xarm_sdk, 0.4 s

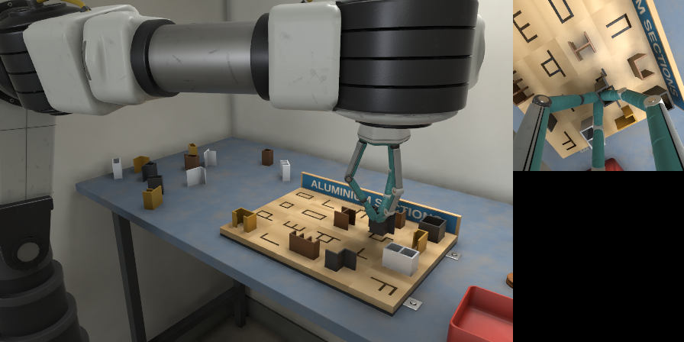R 494 -402 872, 4 0 -100, 54 -84 2, 0, tips 0 -6 199, 8 4 199, -4 2 199. Base. Camera -139 -729 1217, 66 67 -35, 71 -71 -2
arm.set_servo_cartesian([493.6, -402.4, 872.5, 178.8, -1.8, 33.0])
arm.set_gripper_position(1)
arm.move_thumb(0.0, -5.7, 198.6)
arm.move_index(7.8, 4.4, 199.3)
arm.move_middle(-4.4, 2.1, 199.1)
base.move(0.0, 0.0, 0.0)

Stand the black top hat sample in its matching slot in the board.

arm.set_servo_cartesian([497.1, -400.7, 862.4, 178.3, -2.8, 33.0])
arm.set_gripper_position(0)
arm.move_thumb(0.0, 1.5, 195.8)
arm.move_index(-2.6, -1.6, 194.9)
arm.move_middle(5.7, -3.2, 194.4)
